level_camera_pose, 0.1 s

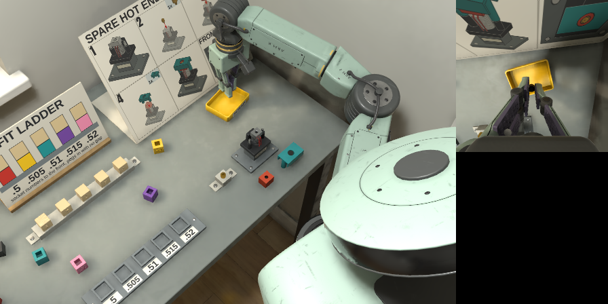R 4 1047 922, 0 100 1, 79 0 61, 10. Base. Camera 1919, 0 82 57, 100 0 0
R501762481500600501579500561010 B500500500

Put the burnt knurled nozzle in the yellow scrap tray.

R500767481500600500579500561000
